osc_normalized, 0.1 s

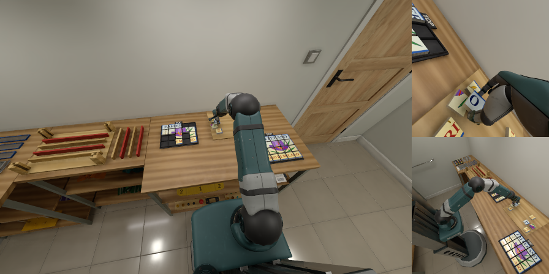R 746 -25 57, 0 -14 -99, 99 13 -2, 25, tips 15 20 125, 15 74 125, 7 44 63. Base. Head -8 51. Camera 15 162 796, 62 -9 -78, -14 -99 0

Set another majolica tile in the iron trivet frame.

[0.028, 0.182, 0.006, 0.039, 0.034, 0.004, 0.80, 0.000, 0.000, 0.000, 0.000, 0.000, 0.000, 0.000, 0.000, 0.000, 0.000, 0.000, 0.000, 0.000, 0.000]
